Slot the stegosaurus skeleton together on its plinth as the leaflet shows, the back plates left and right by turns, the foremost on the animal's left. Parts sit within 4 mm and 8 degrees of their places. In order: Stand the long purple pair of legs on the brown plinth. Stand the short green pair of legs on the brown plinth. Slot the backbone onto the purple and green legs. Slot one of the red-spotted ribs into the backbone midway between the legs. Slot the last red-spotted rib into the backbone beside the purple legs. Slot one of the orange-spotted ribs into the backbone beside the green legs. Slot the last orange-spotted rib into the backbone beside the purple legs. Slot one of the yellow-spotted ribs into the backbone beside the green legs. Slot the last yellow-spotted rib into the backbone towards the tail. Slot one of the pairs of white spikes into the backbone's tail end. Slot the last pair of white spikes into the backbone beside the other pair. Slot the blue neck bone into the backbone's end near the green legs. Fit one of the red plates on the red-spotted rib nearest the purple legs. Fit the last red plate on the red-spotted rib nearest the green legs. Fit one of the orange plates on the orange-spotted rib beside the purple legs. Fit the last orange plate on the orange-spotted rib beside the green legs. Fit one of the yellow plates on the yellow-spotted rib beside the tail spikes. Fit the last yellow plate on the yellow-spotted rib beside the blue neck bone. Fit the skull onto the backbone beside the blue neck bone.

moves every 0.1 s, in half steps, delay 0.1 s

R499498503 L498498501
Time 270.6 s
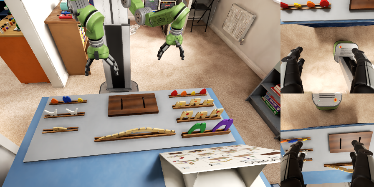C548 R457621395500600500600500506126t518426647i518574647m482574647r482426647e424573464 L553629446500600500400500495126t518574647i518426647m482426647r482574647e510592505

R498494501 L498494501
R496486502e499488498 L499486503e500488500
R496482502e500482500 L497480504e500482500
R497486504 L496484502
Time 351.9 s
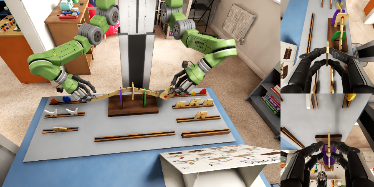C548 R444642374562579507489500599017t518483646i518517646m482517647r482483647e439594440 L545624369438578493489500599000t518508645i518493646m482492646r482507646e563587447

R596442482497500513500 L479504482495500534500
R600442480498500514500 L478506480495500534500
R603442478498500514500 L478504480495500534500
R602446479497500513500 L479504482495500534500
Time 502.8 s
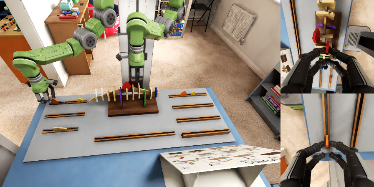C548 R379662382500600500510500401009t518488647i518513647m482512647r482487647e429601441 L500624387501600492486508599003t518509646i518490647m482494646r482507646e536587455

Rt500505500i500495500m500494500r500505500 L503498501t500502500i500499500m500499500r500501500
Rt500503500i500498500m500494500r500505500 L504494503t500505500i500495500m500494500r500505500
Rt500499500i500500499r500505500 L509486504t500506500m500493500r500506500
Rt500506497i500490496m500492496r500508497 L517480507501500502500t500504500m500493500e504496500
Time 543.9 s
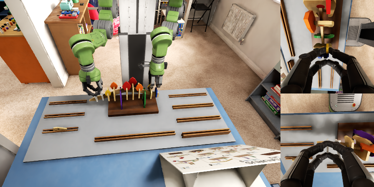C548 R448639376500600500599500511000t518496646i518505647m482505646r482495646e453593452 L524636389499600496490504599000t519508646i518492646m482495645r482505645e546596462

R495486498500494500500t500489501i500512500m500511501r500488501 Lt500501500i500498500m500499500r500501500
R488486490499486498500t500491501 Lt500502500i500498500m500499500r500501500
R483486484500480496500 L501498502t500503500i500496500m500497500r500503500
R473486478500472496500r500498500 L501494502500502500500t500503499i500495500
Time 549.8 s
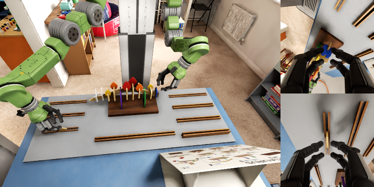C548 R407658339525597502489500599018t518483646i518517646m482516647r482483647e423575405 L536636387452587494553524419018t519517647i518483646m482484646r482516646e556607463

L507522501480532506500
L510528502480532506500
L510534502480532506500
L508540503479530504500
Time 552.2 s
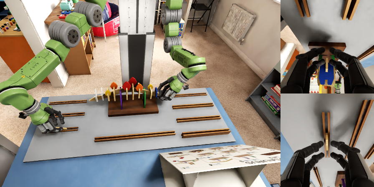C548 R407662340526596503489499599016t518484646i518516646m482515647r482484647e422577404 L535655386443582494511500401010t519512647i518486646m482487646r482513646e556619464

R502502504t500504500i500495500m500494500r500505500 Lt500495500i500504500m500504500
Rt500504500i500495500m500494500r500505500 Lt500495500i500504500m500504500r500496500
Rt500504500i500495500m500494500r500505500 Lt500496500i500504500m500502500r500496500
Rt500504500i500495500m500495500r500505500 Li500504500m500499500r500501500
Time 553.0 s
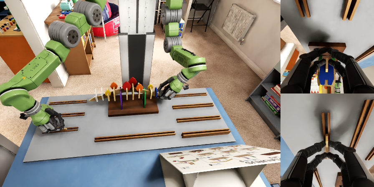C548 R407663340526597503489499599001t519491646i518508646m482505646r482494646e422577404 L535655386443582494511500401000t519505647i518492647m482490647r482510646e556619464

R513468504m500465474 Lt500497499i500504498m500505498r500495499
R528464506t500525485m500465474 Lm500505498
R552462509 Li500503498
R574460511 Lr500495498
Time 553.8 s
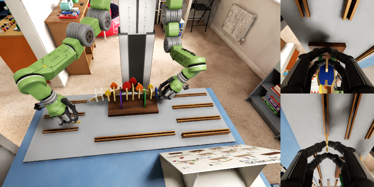C548 R430649343525597503489500599000t519492645i518507646m482504646r482495645e435582414 L535655386443582494511500401000t519504646i518492646m482491647r482509646e556619464

R614452524502498499500
R615452526
R614454529
R613454531
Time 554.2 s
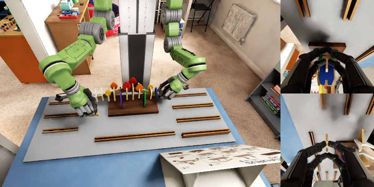C548 R453639348525597503488500599000t519492645i518507646m482504646r482495645e446583421 L535655386443582494511500401000t519505647i518492646m482491647r482509646e556619464

R613454536
R613456540502498499500
R613460545
R610462547504498498500
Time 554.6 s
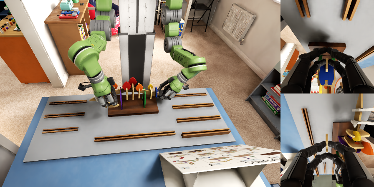C548 R476630355525597504488499599000t519492645i518507646m482504646r482495645e456583428 L535655386443582494511500401000t519505647i518492646m482491647r482509646e556619464

R610466551
R609472554
R609478558
R608484561
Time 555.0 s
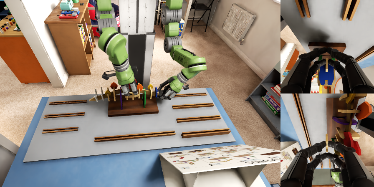C548 R498623366525597505487498599000t519492645i518507646m482504646r482495645e463583434 L535655386443582494511500401000t519505647i518492646m482491647r482509646e556619464

R607494564502498499500
R605502563
R597512560
R585516555
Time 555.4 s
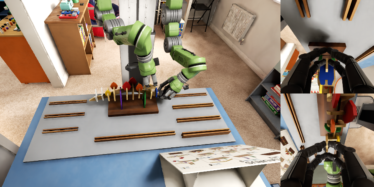C548 R521623378525597505487498599000t519492645i518507646m482504646r482495645e470586439 L535655386443582494511500401000t519505647i518492646m482491647r482509646e556619464

R565522543
R545524531
R524524517
R509518509
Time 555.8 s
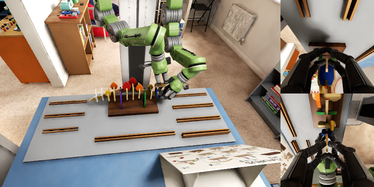C548 R533627386525597506487498599000t519492645i518507646m482504646r482495645e475590442 L535655386443582494511500401000t519505647i518492646m482491647r482509646e556619464

R502510504
hold
R498500501
hold
hold
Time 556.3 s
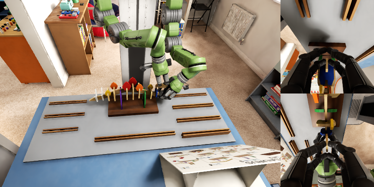C548 R534630387525597506487498599000t519492645i518507646m482504646r482495645e475592443 L535655386443582494511500401000t519505647i518492646m482491647r482509646e556619464

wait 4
R496500502
hold
Li500503498
hold
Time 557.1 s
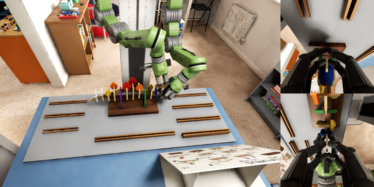C548 R533630387525597506487498599000t519492645i518507646m482504646r482495645e475592443 L535655386443582494511500401000t519505646i518492646m482491647r482509646e556619464

Ri501464475
hold
Ri501464475
Ri501464475
Rt499524486i501464475
Ri501464475
Ri501464475
Rt500524486i501464475 Li500504499
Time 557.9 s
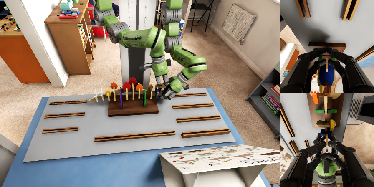C548 R533630387525597506487498599000t518492645i518507646m482504646r482495645e475592443 L535655386443582494511500401000t519505646i518492646m482491647r482509646e556619464

Ri501464475
Ri501464475
Ri501464475
R498500501501502497500
hold
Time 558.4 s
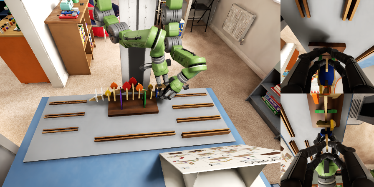C548 R533630387525597506487498599000t518492645i518507646m482504646r482495645e475592443 L535655386443582494511500401000t519505646i518492646m482491647r482509646e556619464

R498502501501502497500
R498502501
R498508501
R501510502
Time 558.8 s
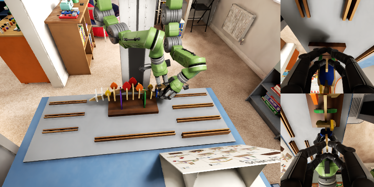C548 R533630386527596506488497599000t518492645i518507646m482504646r482495645e474593443 L535655386443582494511500401000t519505646i518492646m482491647r482509646e556619464

R501514502
R499512503
R499512503
R498510501
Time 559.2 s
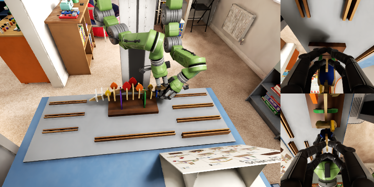C548 R533633386527596506488497599000t518492645i518507646m482504646r482495645e474594443 L535655386443582494511500401000t519505646i518492646m482491647r482509646e556619464

R498508501
R498508501
R499510503
R499512503
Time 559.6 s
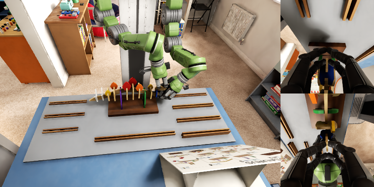C548 R533634386527596506488497599000t518492645i518507646m482504646r482495645e474595443 L535655386443582494511500401000t519505646i518492646m482491647r482509646e556619464

R499514503
R499514503
R499510503
hold
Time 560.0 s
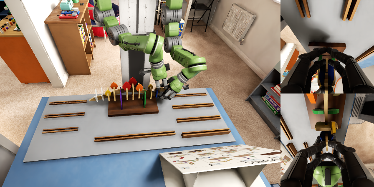C548 R533636386527596506488497599000t518492645i518507646m482504646r482495645e474596444 L535655386443582494511500401000t519505646i518492646m482491647r482509646e556619464

hold
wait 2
R496502502500500496500
R496500502500500491500
R495500503501500488500
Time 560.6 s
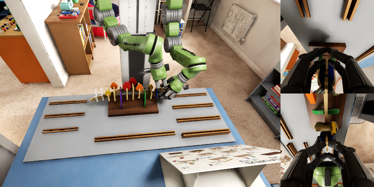C548 R533636386528596506488498599000t518492645i518507646m482504646r482495645e474596444 L535655386443582494511500401000t519505646i518492646m482491647r482509646e556619464

R495500503501500488500
R496500502501500493500
hold
hold
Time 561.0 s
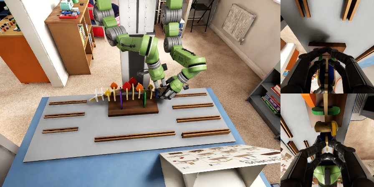C548 R533636386534594506488498599000t518492645i518507646m482504646r482495645e472598445 L535655386443582494511500401000t519505646i518492646m482491647r482509646e556619464

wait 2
R498500501t500513494i500480489m500481489r500519490 Lt500499499i500502499m500505498r500496498
Rt500501500i500499500m500499500r500501500 Lt500505499i500497499m500500499r500501499
Rt500499500i500501500m500501500r500499500 Lt500511500i500492500m500494500r500506500
R499498503t500498500i500501500m500501500r500499500 Lt500512500i500491501m500493500r500507500
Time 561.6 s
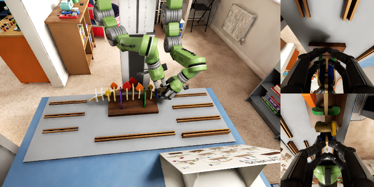C548 R533636386534594506488498599002t518491646i518509646m482505646r482493646e472598445 L535655386443582494511500401000t519507646i518491646m482490646r482510646e556619464

Rt500498499i500501499m500501499r500499499 L501498502m500493500r500507501
R498496501t500498499i500502499m500502499r500498499 L501496502m500496500
R495488498t500497500i500503500m500503500r500497500 L504492503r500502500
R487476493500500500500t500498500i500503500m500502500 L506488503t500499500
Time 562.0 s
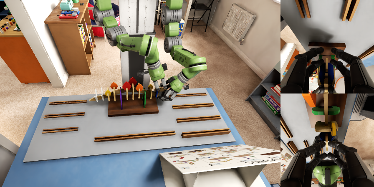C548 R533635386534594506488498599006t518488645i518511646m482507646r482491645e472598445 L536655386443582494511500401019t519518646i518483647m482483646r482517647e556619464

R474466480499500503500t500501500 L511480503
R458458467500500504500t500498500i500504500m500507500r500495500 L513472504
R443454455499500507500t500497501r500494501 L511464503
R429454446499500507500i500503501m500507501 L505456502499500498500
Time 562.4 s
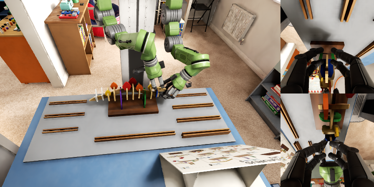C548 R527628381532594506488498599011t518487645i518514646m482511646r482488646e471594442 L538650387443582493511500401018t519517646i518483647m482483646r482517646e557618464

R420458442497500508500t500498501 L508442503500500496500
R417464444497500508500 L517432507502502490500
R416470451498500510500t500499500i500501500r500499500 L534426514503502480500
R414476456498500510500 L549426520504500473500
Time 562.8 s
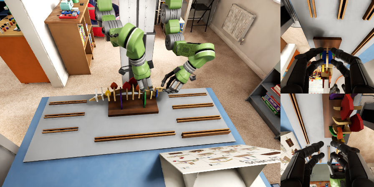C548 R510620369527596505488498599016t518484646i518516647m482516647r482484647e469586435 L542638387447585494511500401018t519517646i518483647m482483646r482517646e558613462

R415484463498500510500 L559432523503500467500
R415490470497500511500 L566442527504500464500
R413498480497500511500 L560462525505502466500
R412500487498500510500 L549482520504502473500
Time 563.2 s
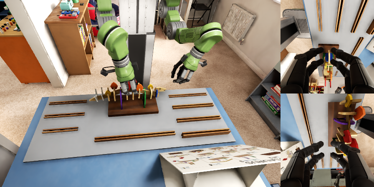C548 R493618361521598504488498599018t518483646i518517647m482516647r482483647e464580431 L555626392468594496511499401018t519517646i518483647m482483646r482517646e557596464

R411506494498500510500 L531496513503500480500
R412506500498500510500 L520502508501500488500
R412510512498500510500e475512513 L507504505
R409510520498500510500 L502502504
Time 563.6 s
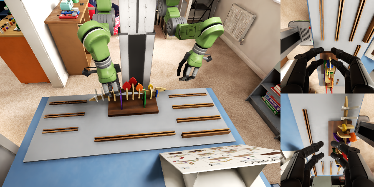C548 R474619360515599503488499599018t518483646i518517647m482516647r482483647e459578432 L561625394479598497511500401018t519517646i518483647m482483646r482517646e557591466

R409512529498500510500
R408512536498498510500
R408514543498498510500
R408512548498500510500
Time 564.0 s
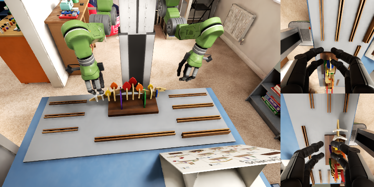C548 R455622366509600502487499599018t518483646i518517647m482516647r482483647e454580438 L561625394479598497510500401018t519517646i518483647m482483646r482517646e557591466

R409512551498500510500
R414512551500500509500
R426510545500500509500
R442508537
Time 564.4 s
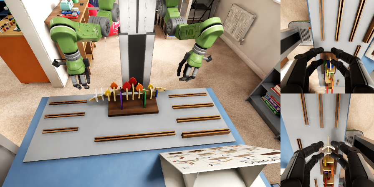C548 R436624375503600500488500599018t518483646i518517647m482517647r482483647e450586446 L561625394479598497510500401018t519517646i518483647m482483646r482517646e557591466

R464504526500500504500
R481502515
hold
R499500503
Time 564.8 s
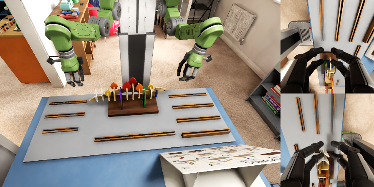C548 R429625380500600500488500599018t518483646i518517647m482517647r482483647e448588450 L561625394479598497510500401018t519517646i518483647m482483646r482517646e557591466

hold
hold
hold
hold
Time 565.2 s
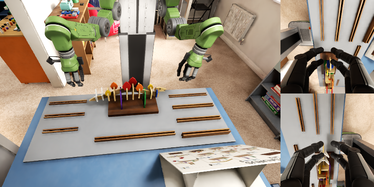C548 R429625380500600500487500599018t518483646i518517647m482517647r482483647e448588450 L561625394479598497510500401018t519517646i518483647m482483646r482517646e557591466

hold
hold
hold
hold
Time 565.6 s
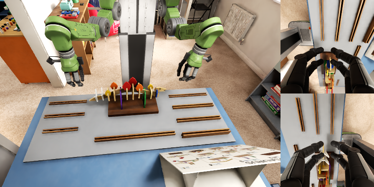C548 R429625380500600500487500599018t518483646i518517647m482517647r482483647e448588450 L561625394479598497510499401018t519517646i518483647m482483646r482517646e557591466

done
